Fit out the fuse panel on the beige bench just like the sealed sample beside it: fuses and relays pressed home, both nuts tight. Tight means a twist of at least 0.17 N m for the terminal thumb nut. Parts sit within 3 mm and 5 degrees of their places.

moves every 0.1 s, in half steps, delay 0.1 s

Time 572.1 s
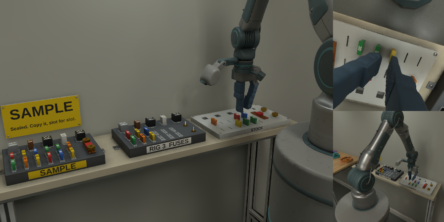C519 R572604557499600500410499456013e584462503

R557530523
R528520511
hold
hold
hold
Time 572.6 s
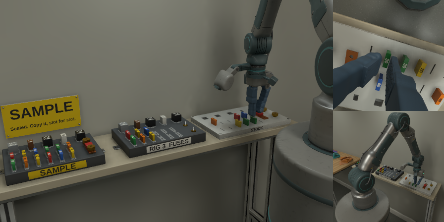C519 R580609560500600500410500456013e588465507

hold
hold
R498498497
R496498495
hold
hold
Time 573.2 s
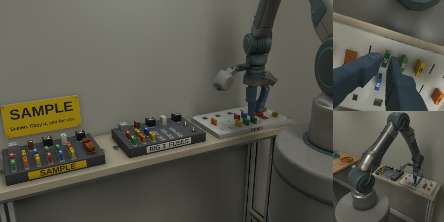C519 R579609560500600500410500456013e588465507

hold
R500502497
R499510496
R500526497
R500538497
R503530500
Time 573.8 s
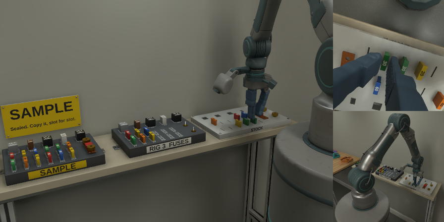C519 R579614560500600500410500456013e587468510

R504514499
hold
R500500497
hold
R499498498500500500487
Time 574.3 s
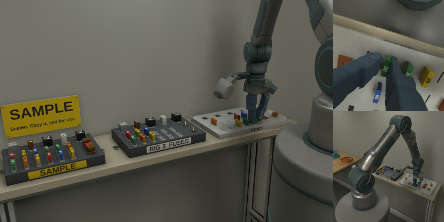C519 R580616560500600500410500456013e587470511

hold
hold
hold
hold
hold
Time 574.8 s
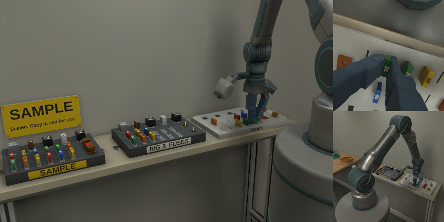C519 R580616560500600500410500456007e587470511

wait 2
R500452497
R494412495
R468408487
R438442477
R411474471
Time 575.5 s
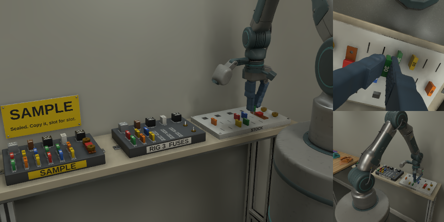C519 R574602558500600501410500456007e585461502

R396490468
R393498463
R393496463
R393496463
R391498464
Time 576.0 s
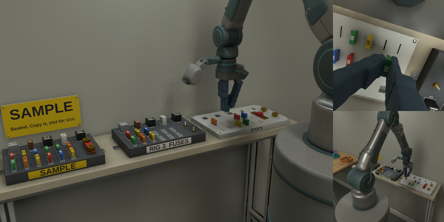C519 R547600550501600500410501456007e571460496

R392498466
R394498465
R394498465
R394498465
R392498466
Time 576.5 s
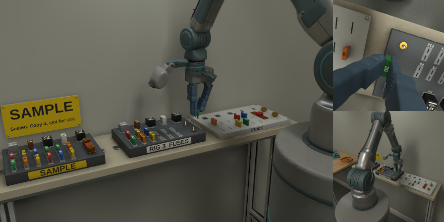C519 R520601541501600500410501456007e557463491

R394498465
R395498466
R398500467
R414512472
R437524479
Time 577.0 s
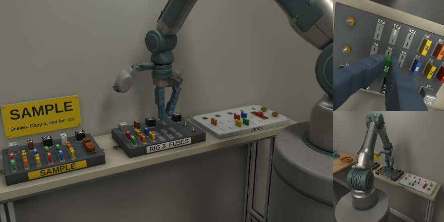C519 R494602532501600500410501456007e543469486

R467532490
R488532497
R500520497
hold
hold
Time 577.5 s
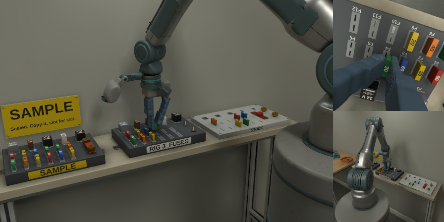C519 R489608531500600500410500456007e539474487

hold
R503498500
hold
R503498500
R506498501
hold
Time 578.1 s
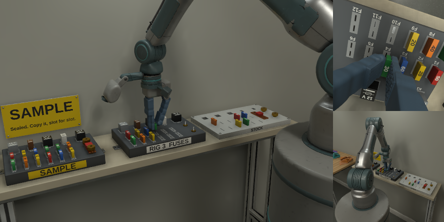C519 R490608531500600500410500456007e539474487

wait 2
R503498500
R503500500
R503508500
R503514500
R502510499
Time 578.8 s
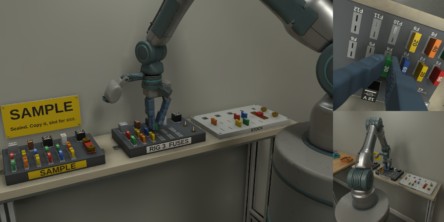C519 R490610531500600500410500456007e539475488

R502504499
hold
hold
R502514499
R502524499
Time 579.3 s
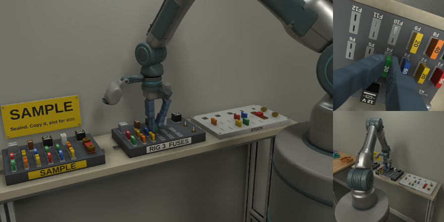C519 R490611531500600500410500456007e538475488

R502522499
R502518499
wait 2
R502504499
R502498499500500500510
R502496499500500500506
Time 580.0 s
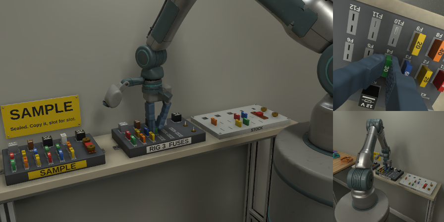C519 R490612531500600500410500456007e538476489

hold
hold
hold
hold
hold
R502458499
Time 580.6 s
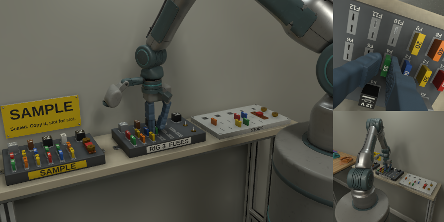C519 R490612531500600500410500456013e538476489

R502426499
R511432504
R530474510
R558498527
R583500541
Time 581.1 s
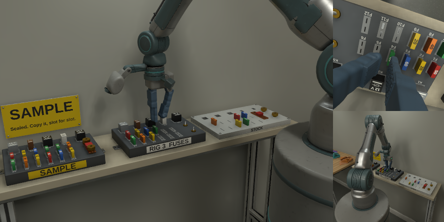C519 R495602534500600500410500456013e544469487

R599496546
R601496545
R599498543
R599498546
R599496546
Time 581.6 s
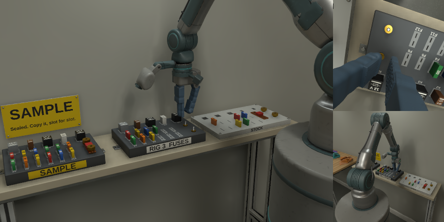C519 R520602546499600500410500456013e557466494

R599498546
R598498544
R598498544
R598498544
R599500543
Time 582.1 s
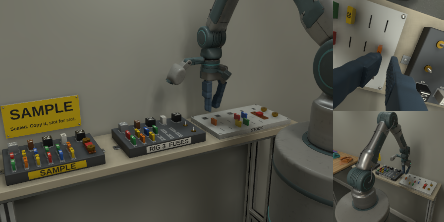C519 R547602559499600500410500456013e570465501

R597510543
R593520541
R574530532
R552530523
R526520511
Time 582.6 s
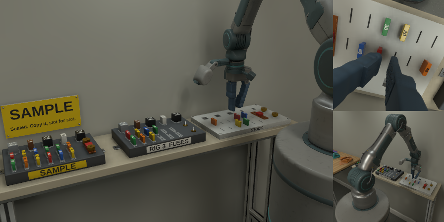C519 R565608568499600500410499456013e580469509

hold
R499496498500500500500
R499496496
R500498497
hold
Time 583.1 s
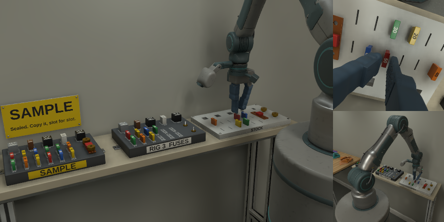C519 R566609569500600500410499456013e581470510

hold
hold
R496496495
R494496495
hold
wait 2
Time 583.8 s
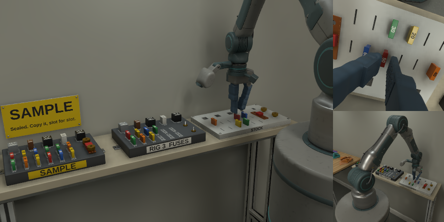C519 R565609568500600500410500456013e580470510

R503502498
R506510498
R506526498
R502538499
R502532499
R503516500502500499500
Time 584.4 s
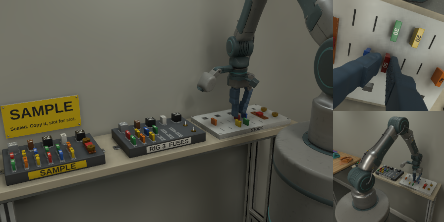C519 R566615569500600499410499456013e580474513

hold
hold
hold
R500498497500500500487
hold
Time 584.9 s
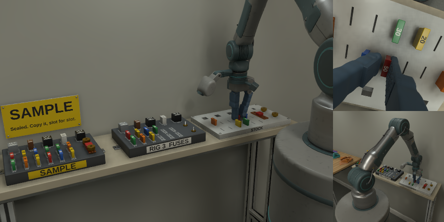C519 R566616569500600500410500456013e580474513

hold
hold
hold
hold
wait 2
R500452497
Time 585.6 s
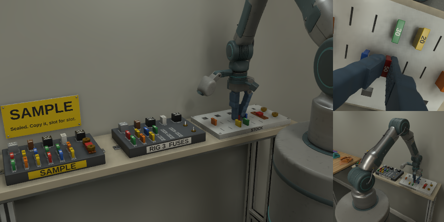C519 R566616569500600500410500456007e580474513

R495412494
R472406479
R443442457
R417472445
R406488438
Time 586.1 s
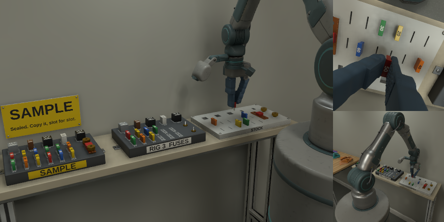C519 R554600561501600500410501456007e576464503

R404496435
R404498432
R403498433
R403498433
R404496435
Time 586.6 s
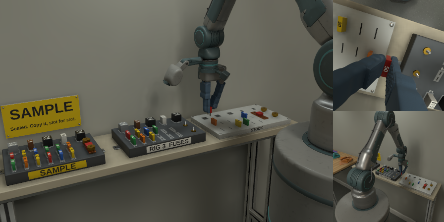C519 R532601546501600500410501456007e563462494

R404496435
R404496435
R404498435
R405498436
R409500438
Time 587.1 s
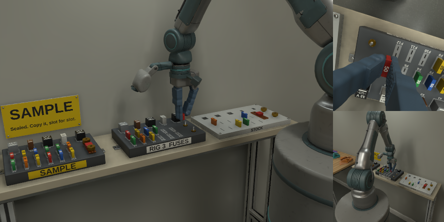C519 R508600529501600500410501456007e550462485

R423512447
R443524460
R469532478
R488532491
R502520499
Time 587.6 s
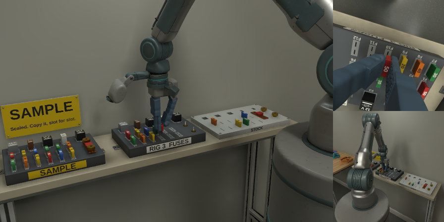C519 R495606520500600500410500456007e541468482

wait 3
R502498499
hold
hold
R504498499
R506498501
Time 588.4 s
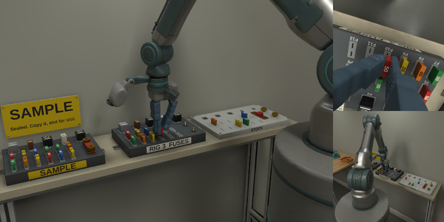C519 R495608521500600500410500456007e541468483

hold
hold
hold
R499498498
R499502498
R499510498
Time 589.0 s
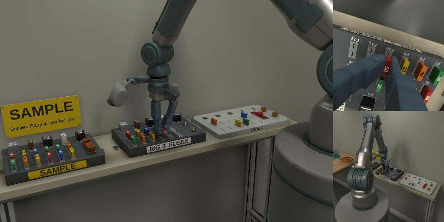C519 R495608521500600500410500456007e541468483

R502514499
R503510500
hold
hold
R502514499
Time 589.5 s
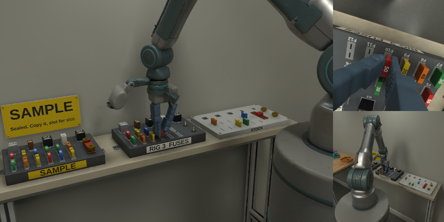C519 R495610521500600500410500456007e540470483

R502526499
R502524499
hold
hold
R502504499
